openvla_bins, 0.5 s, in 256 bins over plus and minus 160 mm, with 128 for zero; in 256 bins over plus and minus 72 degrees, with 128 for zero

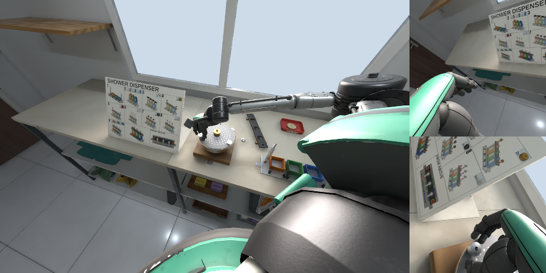R -19 -7 619, -1 69 72, -50 -63 59, 33, tips 15 23 124, 24 70 125, 6 71 125, -10 41 63, -21 39 57. L -363 16 201, -2 69 73, 53 62 -58, 96, tips 15 12 123, 21 -106 124, 4 -106 125, -13 -107 122, -28 -104 102. Base. Head -32 45. Camera 554, 2 -69 -73

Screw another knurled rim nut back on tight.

129 127 129 129 78 74 85 128 128 128 127 129 128 128 128 128 128 127 130 128 128 129 128 128 128 128 128 128 255 128 128 128 128 128 128 128 128 128 128 128 128 128 128 128 128 128 128 128 128
